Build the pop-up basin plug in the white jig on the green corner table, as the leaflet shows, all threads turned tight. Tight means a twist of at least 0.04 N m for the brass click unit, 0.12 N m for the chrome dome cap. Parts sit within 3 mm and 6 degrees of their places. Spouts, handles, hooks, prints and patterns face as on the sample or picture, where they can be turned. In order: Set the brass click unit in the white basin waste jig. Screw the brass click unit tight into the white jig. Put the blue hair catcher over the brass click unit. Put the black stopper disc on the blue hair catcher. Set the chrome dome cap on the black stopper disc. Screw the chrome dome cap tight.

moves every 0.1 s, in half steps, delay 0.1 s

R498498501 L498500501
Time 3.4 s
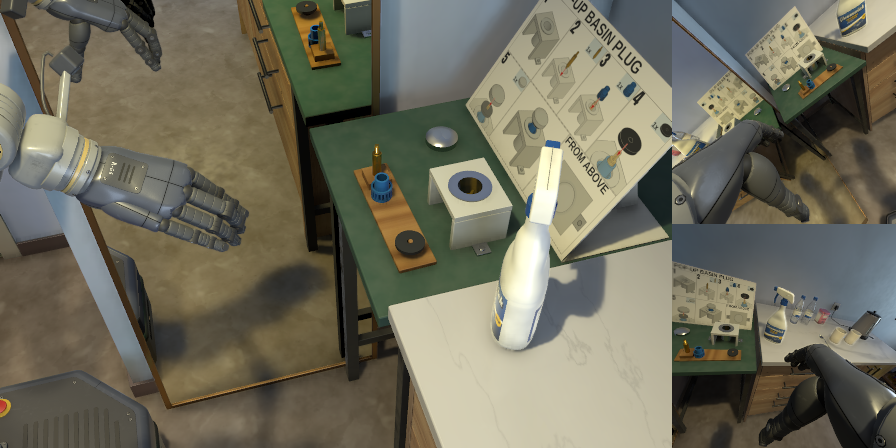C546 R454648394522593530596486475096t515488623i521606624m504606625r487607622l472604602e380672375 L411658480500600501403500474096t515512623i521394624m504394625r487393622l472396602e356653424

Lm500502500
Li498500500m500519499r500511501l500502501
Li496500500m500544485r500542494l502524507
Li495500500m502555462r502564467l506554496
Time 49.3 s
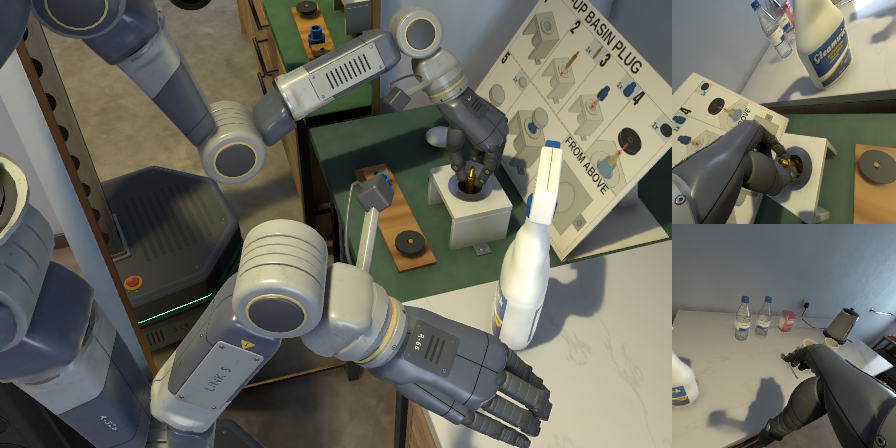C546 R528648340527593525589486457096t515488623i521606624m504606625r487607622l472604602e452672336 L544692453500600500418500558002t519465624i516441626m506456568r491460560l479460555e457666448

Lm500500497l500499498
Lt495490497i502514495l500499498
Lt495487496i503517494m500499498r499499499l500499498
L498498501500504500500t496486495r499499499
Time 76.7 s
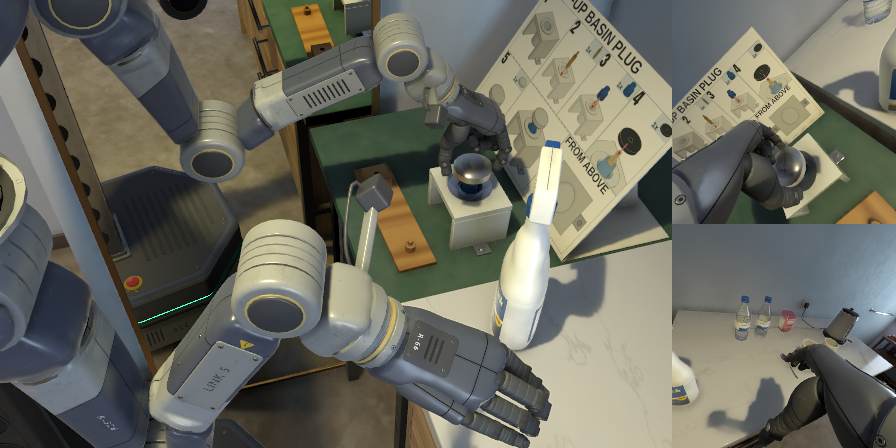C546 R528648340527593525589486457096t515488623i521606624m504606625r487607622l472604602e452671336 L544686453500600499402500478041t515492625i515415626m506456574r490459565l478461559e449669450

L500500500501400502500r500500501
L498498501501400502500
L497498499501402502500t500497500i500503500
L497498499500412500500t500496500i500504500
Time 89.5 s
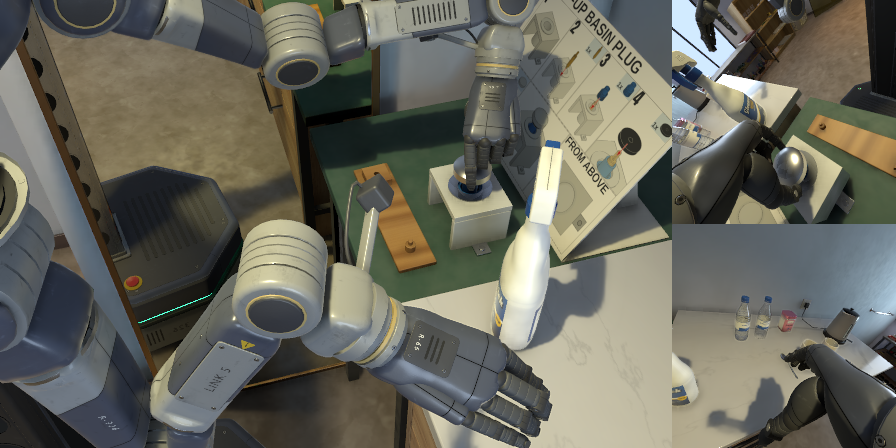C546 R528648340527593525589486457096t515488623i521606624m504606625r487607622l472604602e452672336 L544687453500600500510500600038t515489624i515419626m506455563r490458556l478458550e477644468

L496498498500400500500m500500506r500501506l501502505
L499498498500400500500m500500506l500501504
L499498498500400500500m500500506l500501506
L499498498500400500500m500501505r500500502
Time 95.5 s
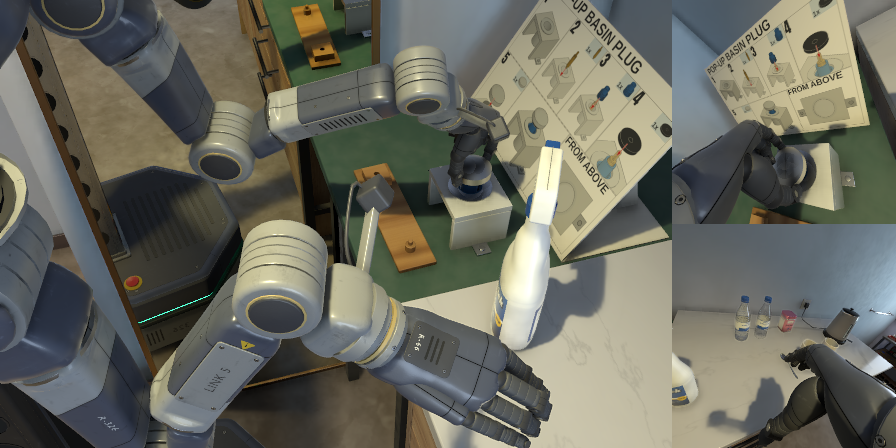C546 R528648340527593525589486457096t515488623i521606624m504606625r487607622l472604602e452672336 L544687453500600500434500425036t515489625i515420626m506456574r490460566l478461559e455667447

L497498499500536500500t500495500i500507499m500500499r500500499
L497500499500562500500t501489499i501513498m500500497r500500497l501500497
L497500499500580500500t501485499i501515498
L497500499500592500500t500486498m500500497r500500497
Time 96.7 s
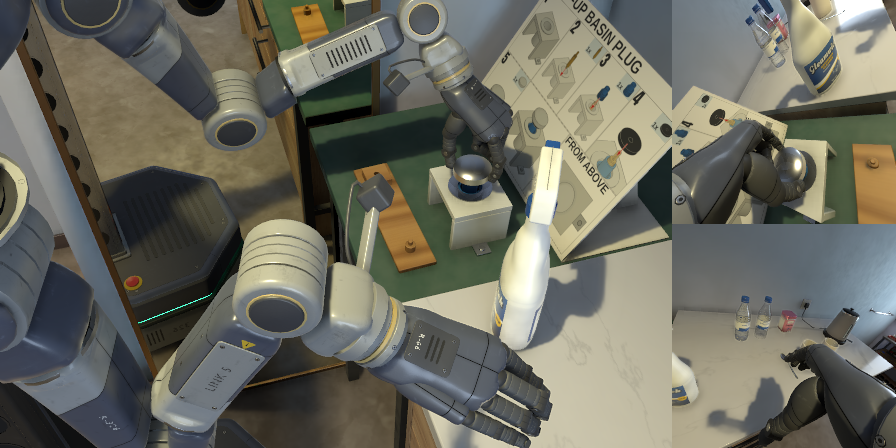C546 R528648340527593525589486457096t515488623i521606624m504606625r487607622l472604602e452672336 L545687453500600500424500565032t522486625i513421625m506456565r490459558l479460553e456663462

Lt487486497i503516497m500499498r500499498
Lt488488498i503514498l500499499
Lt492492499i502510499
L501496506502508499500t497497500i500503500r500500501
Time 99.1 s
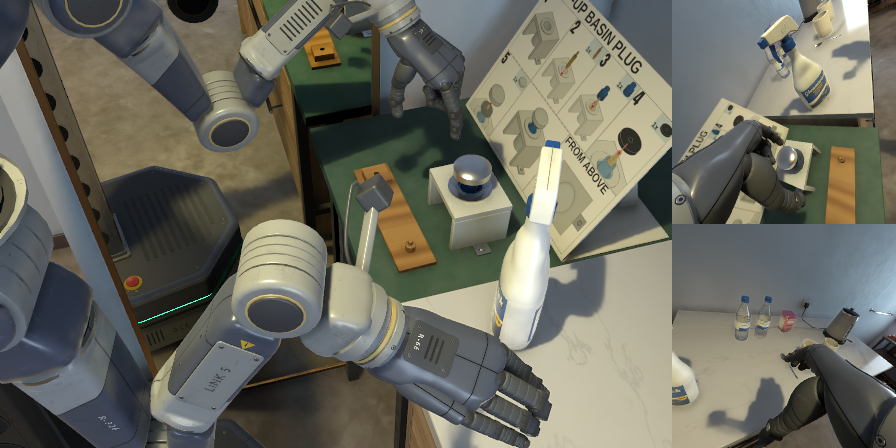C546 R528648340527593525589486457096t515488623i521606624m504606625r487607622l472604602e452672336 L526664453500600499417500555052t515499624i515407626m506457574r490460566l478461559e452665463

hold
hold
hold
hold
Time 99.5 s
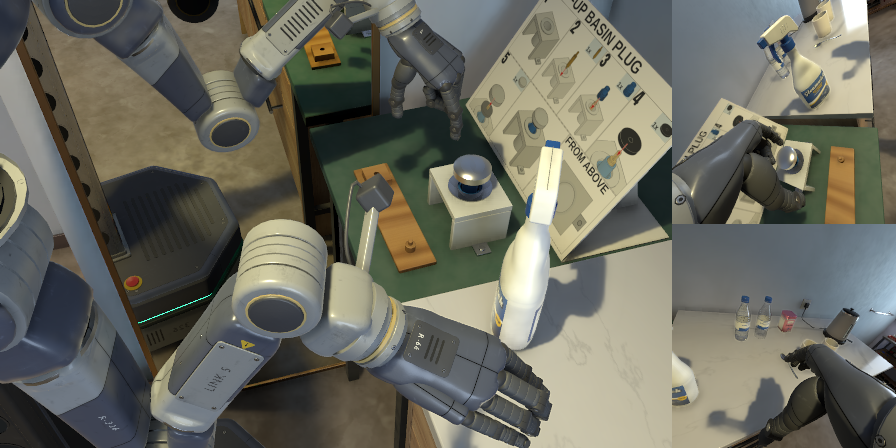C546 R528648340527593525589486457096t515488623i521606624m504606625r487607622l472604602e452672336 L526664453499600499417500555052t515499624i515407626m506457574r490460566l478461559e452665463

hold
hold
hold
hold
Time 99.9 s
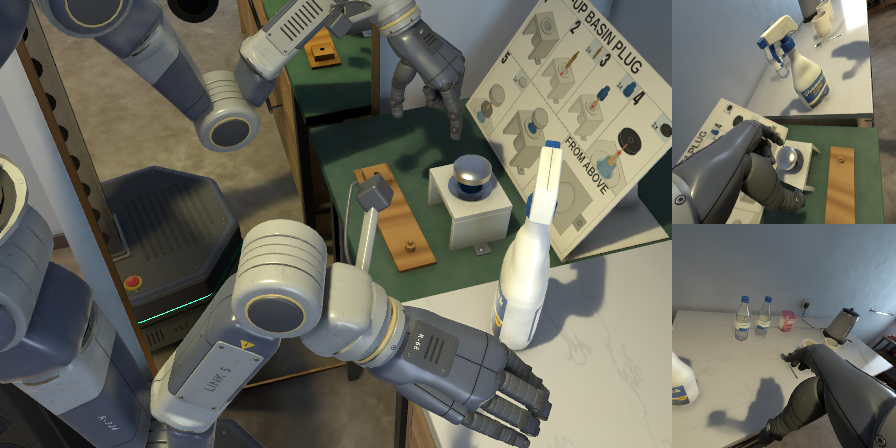C546 R528648340527593525589486457096t515488623i521606624m504606625r487607622l472604602e452672336 L526664453499600499417500555052t515499624i515407626m506457574r490460566l478461559e452665463

done
